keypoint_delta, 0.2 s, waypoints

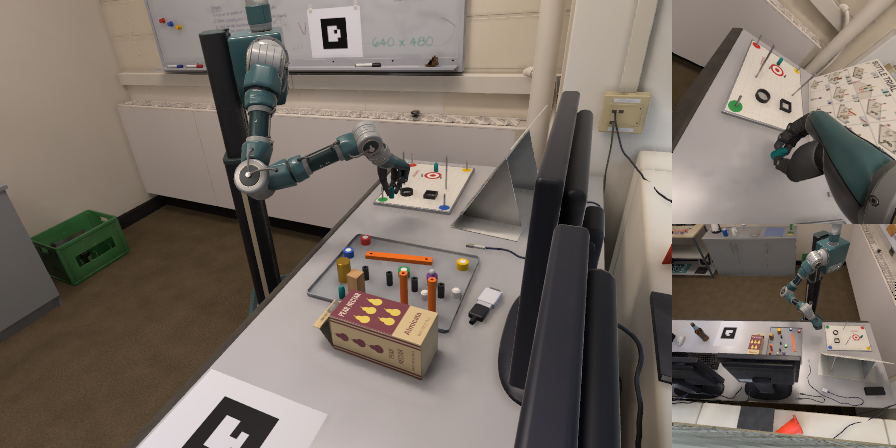R 109 570 1188, 0 100 -1, 72 1 69, 7, tips 15 36 124, 24 58 125, 7 58 125, -10 43 56, -22 42 51. Base. Camera 1420, -5 49 87, 99 10 0

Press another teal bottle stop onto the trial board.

R594482623504501507496500496t502514495i498491497m499496498r499500501l501499501 B500500500
